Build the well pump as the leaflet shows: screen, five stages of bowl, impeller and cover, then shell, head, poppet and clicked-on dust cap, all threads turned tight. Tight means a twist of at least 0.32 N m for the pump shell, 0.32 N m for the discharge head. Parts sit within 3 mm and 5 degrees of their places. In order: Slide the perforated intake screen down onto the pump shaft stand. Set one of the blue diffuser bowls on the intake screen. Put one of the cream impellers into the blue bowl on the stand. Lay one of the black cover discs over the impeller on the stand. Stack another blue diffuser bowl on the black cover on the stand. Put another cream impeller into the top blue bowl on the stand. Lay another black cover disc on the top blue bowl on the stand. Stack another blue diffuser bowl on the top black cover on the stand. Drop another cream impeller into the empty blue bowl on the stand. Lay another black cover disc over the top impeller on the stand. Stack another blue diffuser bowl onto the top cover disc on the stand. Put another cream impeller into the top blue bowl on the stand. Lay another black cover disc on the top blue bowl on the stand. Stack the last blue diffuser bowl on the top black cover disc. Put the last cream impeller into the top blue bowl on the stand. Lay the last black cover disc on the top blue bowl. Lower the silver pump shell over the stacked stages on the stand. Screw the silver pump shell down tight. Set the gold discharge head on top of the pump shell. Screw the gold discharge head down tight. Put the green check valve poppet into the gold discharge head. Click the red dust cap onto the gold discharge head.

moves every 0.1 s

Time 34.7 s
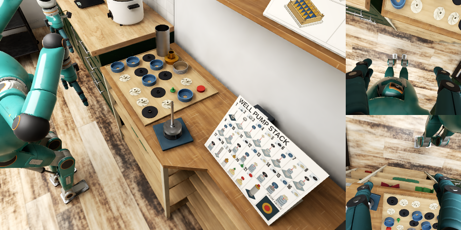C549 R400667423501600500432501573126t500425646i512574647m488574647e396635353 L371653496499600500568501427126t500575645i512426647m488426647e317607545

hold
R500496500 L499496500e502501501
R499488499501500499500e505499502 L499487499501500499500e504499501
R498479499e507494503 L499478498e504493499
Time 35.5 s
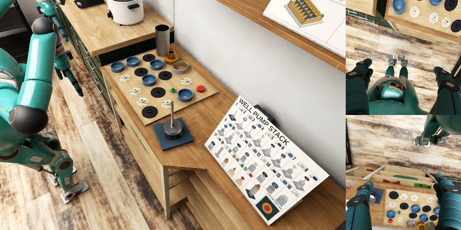C549 R400653422502600502432500573126t500425646i512574647m488574647e398627354 L370638495501600502569500427126t500575645i512426647m488426647e317601542

R502488501499500500500e495476498 L502490502499500501500e497493495
R503499501498500501500e496483498 L503501504498500502500e499501498
R502502502499500501500 L503504502e501504499
hold
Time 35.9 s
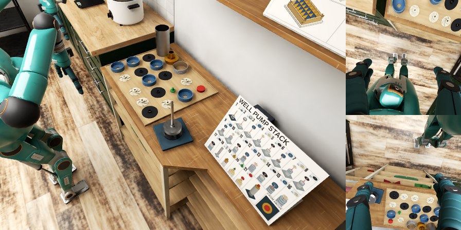C549 R400651423501600500431501573126t500425646i512574647m488574647e396619353 L372637496499600500568500427126t500575645i512426647m488426647e317600541

hold
R500499499
hold
B503497495
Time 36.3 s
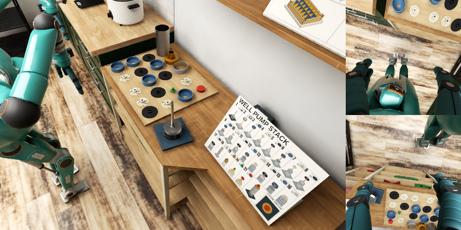C549 R400651422501600500432501573126t500425646i512574647m488574647e396619353 L372636496499600500568500427126t500575645i512426647m488426647e317600541

B509493485
B516488474
B521482464
B527477454
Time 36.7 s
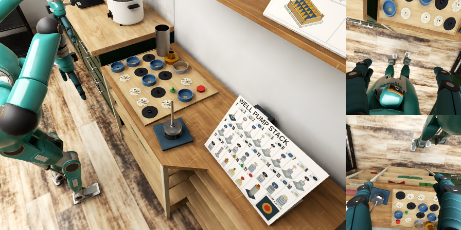C549 R407651414501600500438501579126t500425646i512574647m488574647e397619347 L385636490499600500562500421126t500575645i512426647m488426647e331600540

B532473446
B536469438
B539465431
B542462426
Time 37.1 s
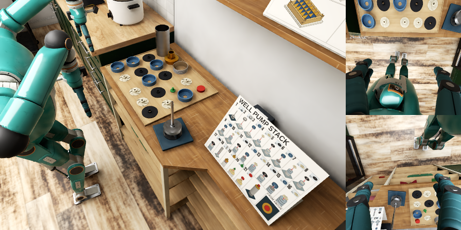C549 R420651393501600500454501589126t500425646i512574647m488574647e397619330 L413636471499600500546500411126t500575645i512426647m488426647e367600531

B544460423
B544460421
B544460421
B544460422
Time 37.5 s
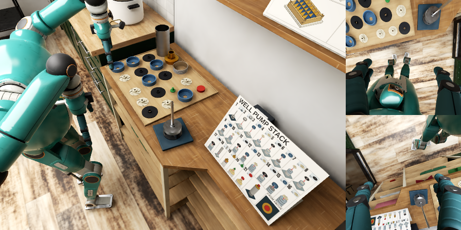C549 R430651364501600500476501597126t500425646i512574647m488574647e393619308 L441636442499600500524500403126t500575645i512426647m488426647e411600511

B543461424
B541463427
B539466432
B535469440
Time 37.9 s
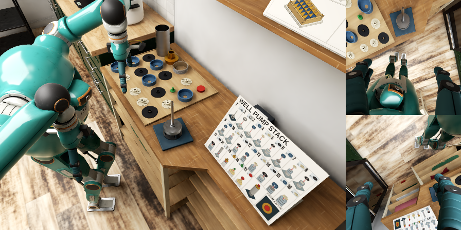C549 R433651336501600500497500600126t500425646i512574647m488574647e385619289 L461636409499600501502501400126t500575645i512426647m488426647e446600483

B530474448
B525478456
B520483465
B514488476
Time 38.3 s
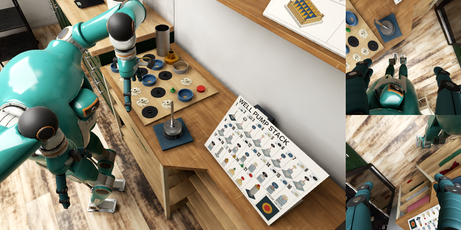C549 R432651320501600500509500600126t500425646i512574647m488574647e377619278 L468636391499600501491501400126t500575645i512426647m488426647e465600462

B508494487
hold
hold
hold
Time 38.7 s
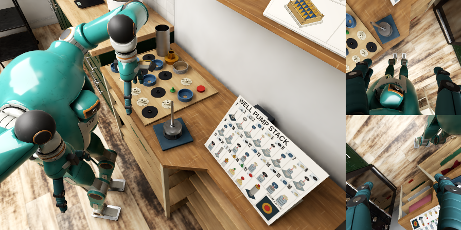C549 R432651318501600499511501599126t500425646i512574647m488574647e376619276 L469636387500600501489500401126t500575645i512426647m488426647e467600458

L500500500
hold
hold
hold
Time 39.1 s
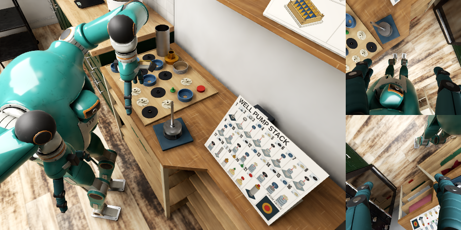C549 R432651318501600499511501599126t500425646i512574647m488574647e376619276 L469636388499600500489500401126t500575645i512426647m488426647e468600458

hold
hold
hold
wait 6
L502503507500497501500t500497500i500503500m500503500e499496509
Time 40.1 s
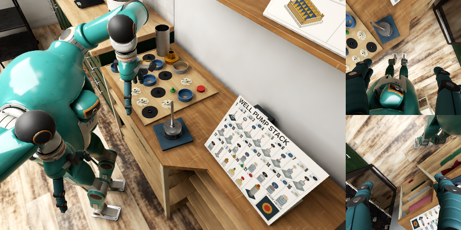C549 R432651318501600499511501599126t500425646i512574647m488574647e376619276 L469636388500600500489500401126t500575645i512426647m488426647e468600458

L505506515500492501500t500489500i500511500m500511500e499494519
L509511529500485502500t500494502i500505501m500505501e502499532
L512516541500479503500t500499500i500501500m500501500e505507543
L514518548499476504500t500499499i500503499m500503499e503510551
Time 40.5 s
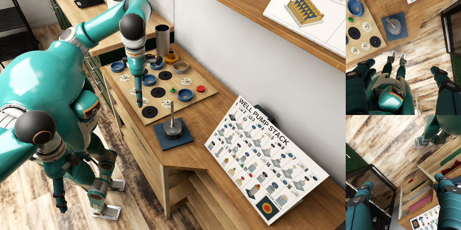C549 R432651318501600499511501599126t500425646i512574647m488574647e376619276 L473642401496600500514500401120t500569647i512432647m488432647e469600471

L514519550499475504500i500503499m500503499
L514519551499474504500t500497499i500504499m500504499
L515521551499473504500t500497501i500502501m500502501
L515520551498474504500t500487503i500510502m500510502
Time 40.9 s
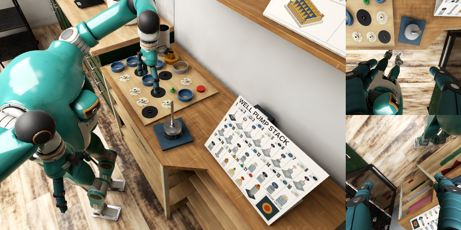C549 R432651318501600499511500599126t500425646i512574647m488574647e376619276 L479650423491600495551500414112t500565646i512437647m488437647e467605494

L515520551498474504500t500498501i500503501m500503501
L515520552497474503500t500493501i500507501m500507501
L515519552497474503500t500505498i500495499m500495499
L514519551497474503500
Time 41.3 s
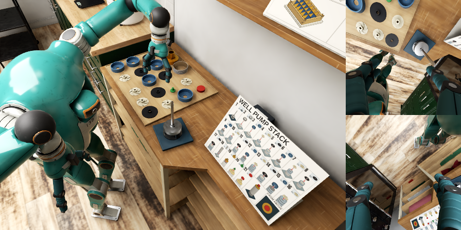C549 R432651318501600499511500599126t500425646i512574647m488574647e376619276 L486659445490599487580500440103t500561647i512441648m488441648e459612516

L514520550497474502500
L514520551497474501500m500498499
L514519552497474501500
L514519552496474501500
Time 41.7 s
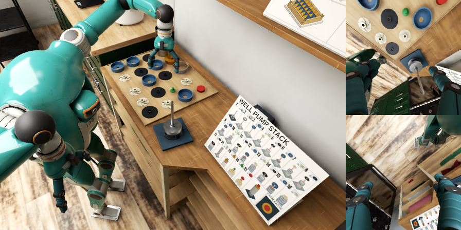C549 R432651318501600499511500599126t500425646i512574647m488574647e376619276 L492666464494598480595500470110t500564646i512437647m488437647e446616532

L514520551496475501500
L514520551496474500500
L514520551496474500500
L513520551497474500500
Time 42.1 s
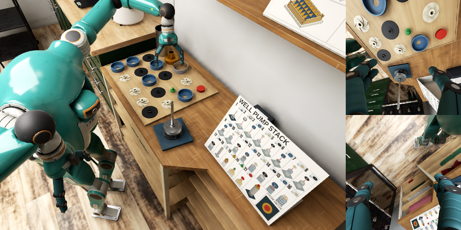C549 R432651318501600499511500599126t500425646i512574647m488574647e376619276 L499676488503596472599500513110t500564646i512437647m488437647e433619541

L513520551497474499500
L514519550496474498500
L514519551496474498500
L513520551497474498500
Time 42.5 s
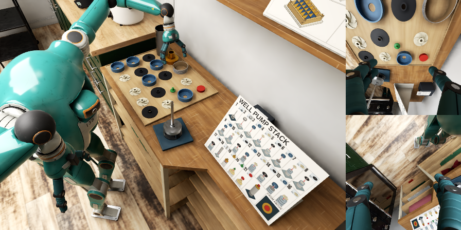C549 R432651318501600499511501599126t500425646i512574647m488574647e376619276 L505684510516594471587501550110t500564646i512437647m488437647e425619545

L513520550497474498500
L513520550497474497500
L513520550498474497500
L513520550498474496500
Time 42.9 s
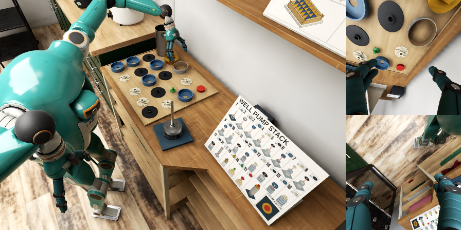C549 R432651318501600499511501599126t500425646i512574647m488574647e376619276 L512693531530592476561500579110t500564646i512437647m488437647e421621547

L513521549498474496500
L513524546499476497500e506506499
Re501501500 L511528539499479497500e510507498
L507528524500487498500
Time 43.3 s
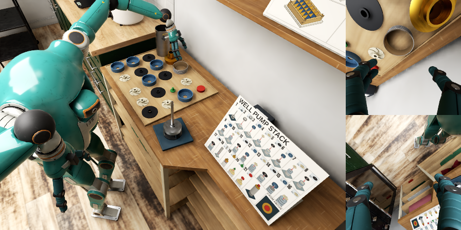C549 R432651318500600499511501599126t500425646i512574647m488574647e376618276 L517704550541590486532500595110t500564646i512437647m488437647e424623546

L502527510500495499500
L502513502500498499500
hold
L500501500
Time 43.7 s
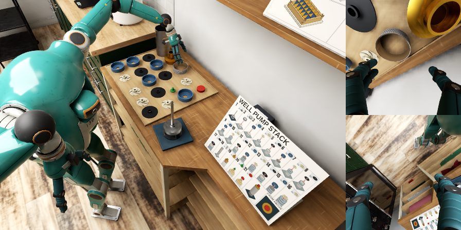C549 R432651318501600499511501599126t500425646i512574647m488574647e376619276 L518709551542590487530500596110t500564646i512437647m488437647e426626546

hold
hold
hold
L498505497
L496511494
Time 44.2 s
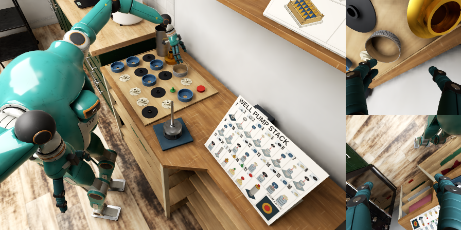C549 R432651318501600499511501599126t500425646i512574647m488574647e376619276 L518710551542590487530500596110t500564646i512437647m488437647e426626546

L493518490
L492522488
L493524490
L495524493
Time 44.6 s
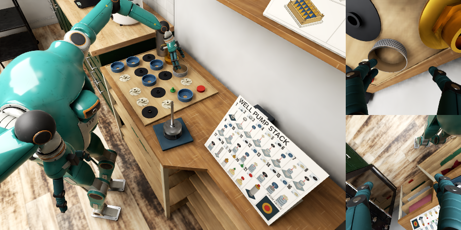C549 R432651318501600499511501599126t500425646i512574647m488574647e376619276 L514719547542590487530500596110t500564646i512437647m488437647e426628546

L498521496
L499517499
L499510500
hold
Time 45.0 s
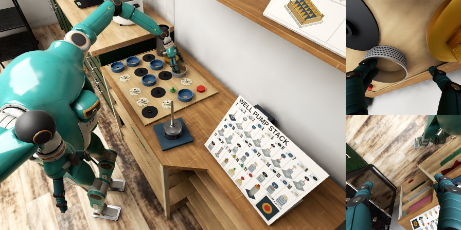C549 R432651318501600499511501599126t500425646i512574647m488574647e376619276 L513726545542590487530500595110t500564646i512437647m488437647e428631546

L500500500
hold
hold
L500495500
L500488500
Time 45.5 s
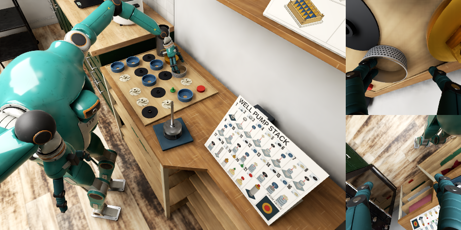C549 R432651318501600499511501599126t500425646i512574647m488574647e376619276 L513725546542590487530500595110t500564646i512437647m488437647e428631546

L500479500
L500474500
L500474500
L500479500
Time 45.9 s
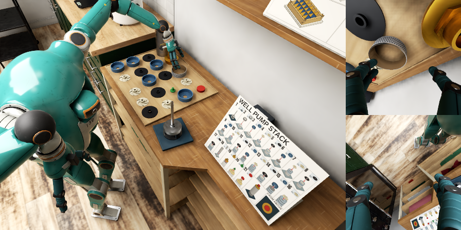C549 R432651318501600499511501599126t500425646i512574647m488574647e376619276 L513714545542590487530500596110t500564646i512437647m488437647e424626547

L500487500
hold
hold
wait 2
L497499493
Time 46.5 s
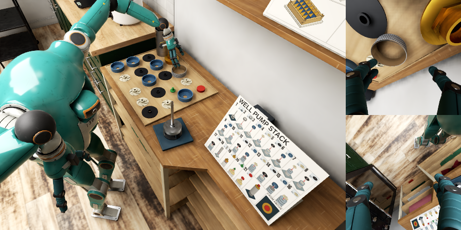C549 R432651318501600499511501599126t500425646i512574647m488574647e376619276 L513712545542590487530500595110t500564646i512437647m488437647e423625547

L493500486
L490500481
L489500480
L493499487
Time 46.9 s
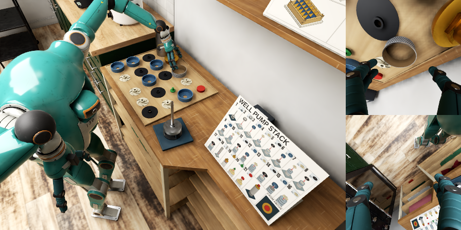C549 R432651318501600499511501599126t500425646i512574647m488574647e376619276 L509712538542590487530500596110t500564646i512437647m488437647e420623547

L497500495
hold
L500501500
hold
hold
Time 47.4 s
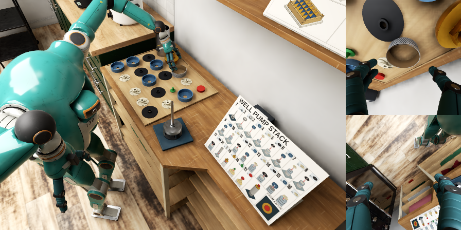C549 R432651318501600499511501599126t500425646i512574647m488574647e376619276 L509712537542590487530500596110t500564646i512437647m488437647e420623548

hold
L502506499
L504514499
L506522499
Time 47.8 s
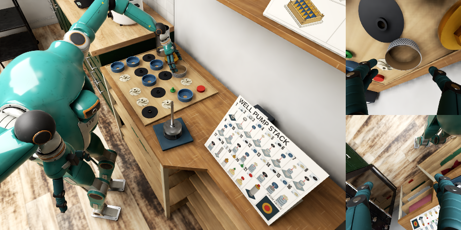C549 R432651318501600499511501599126t500425646i512574647m488574647e376619276 L510716537542590487530500596110t500564646i512437647m488437647e421624547

L506526499
L503526499
L501520500
L500511501
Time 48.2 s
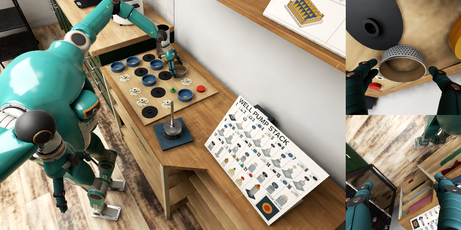C549 R432651318501600499511501599126t500425646i512574647m488574647e376619276 L511726537542590487530500595110t500564646i512437647m488437647e426629546

hold
hold
L500500500
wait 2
Lt500490500i500507500m500509500
Lt500487500i500511500m500512500
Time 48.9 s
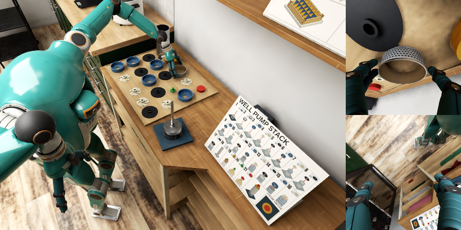C549 R432651318501600499511501599126t500425646i512574647m488574647e376619276 L511726537542590487530500596102t500559646i512440647m488441647e427629546

Lt500488500i500511500m500512500
Li500511500m500510500
Lt500506500i500499500m500501500
Lt500501501i500501500m500504501
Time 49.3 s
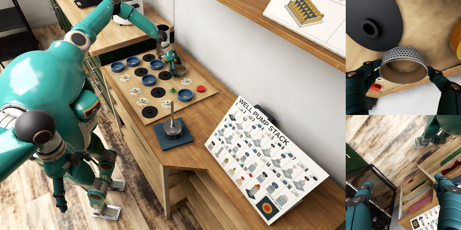C549 R432651318501600499511501599126t500425646i512574647m488574647e376619276 L511726537542590487530500595092t500557646i512447647m488448646e427629546

Lt500494502i500503501m500506501
Lt500487500i500510500m500512500
L500498500i500510500
L500493500m500512500
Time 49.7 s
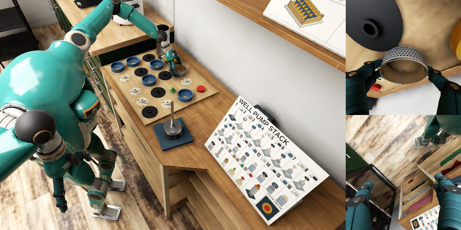C549 R432651318501600499511501599126t500425646i512574647m488574647e376619276 L511726537542590487530500596088t500555646i512450647m488450647e426629546

L500485500t500489500
L500476500
L499468492500501500500
L498464480500503500500
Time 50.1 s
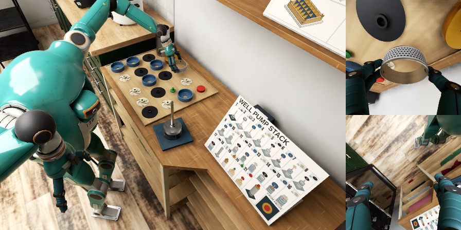C549 R432651318501600499511501599126t500425646i512574647m488574647e376619276 L511715534542590487531500595088t500555646i512450647m488450647e423625547

L497466466500505500500
L495471457500506500500
L495474451500506500500
L495475450500506500500
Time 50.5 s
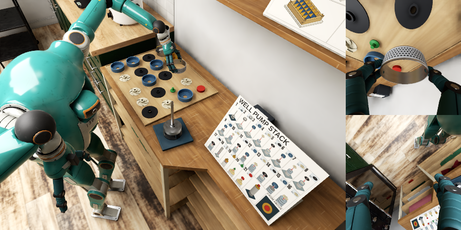C549 R432651318501600499511501599126t500425646i512574647m488574647e376619276 L509702516541590484538499592088t500555646i512450647m488450647e419621547

L495475450499506500500
L494475450499506500500
L494475450500506500500e510495495
L495476450500507500500
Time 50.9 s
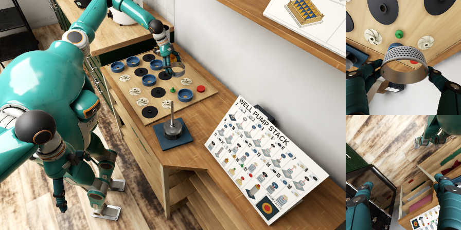C549 R432651318501600499511501599126t500425646i512574647m488574647e376619276 L506691494539590480546499589088t500555646i512450647m488450647e422619546

L495475449500507501500
L494476450499506501500
L495475450499506500500
L495476450500506500500
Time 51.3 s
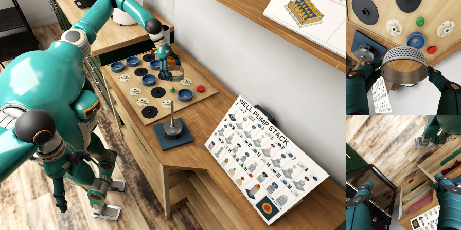C549 R432651318501600499511501599126t500425646i512574647m488574647e376619276 L503682475537590477553500585088t500555646i512450647m488450647e430618542

L495476450500506500500
L495475450500507500500e529492481
L494475450500507500500
L494475450499506500500
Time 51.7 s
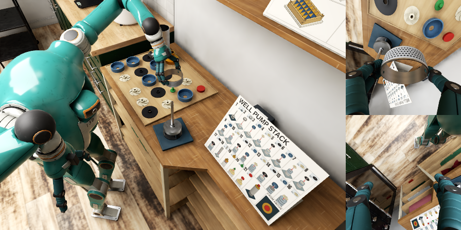C549 R432651318501600499511501599126t500425646i512574647m488574647e376619276 L501671454535590474561499579088t500555646i512450647m488450647e443616534

L494478450499506501500
L495481449500505501500
L495488446500504500500
L494495445e531493459
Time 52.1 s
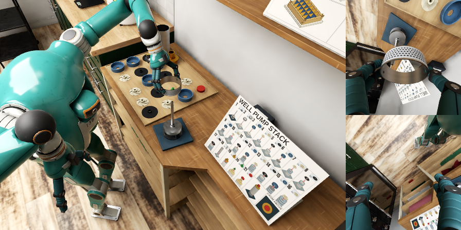C549 R432651318501600499511501599126t500425646i512574647m488574647e376619276 L498664429532590471567500574088t500555646i512450647m488450647e457613520

L494509454e525496463
L497525468
L499538483
L499545495
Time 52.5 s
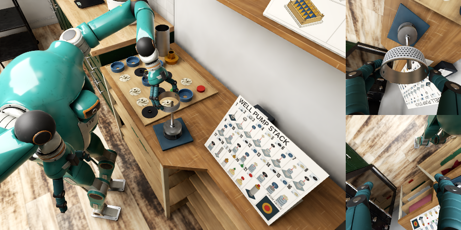C549 R432651318501600499511501599126t500425646i512574647m488574647e376619276 L496675417532590471567500574088t500555646i512450647m488450647e466615508

L499546499
L500545500
L500545500e506522498
L500544501e505522497
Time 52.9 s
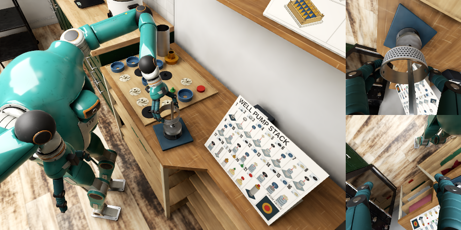C549 R432651318501600499511501599126t500425646i512574647m488574647e376619276 L496695417532590470567500574088t500555646i512450647m488450647e469626507

L500537501e504520497
L500527500
L500517500
L500507500
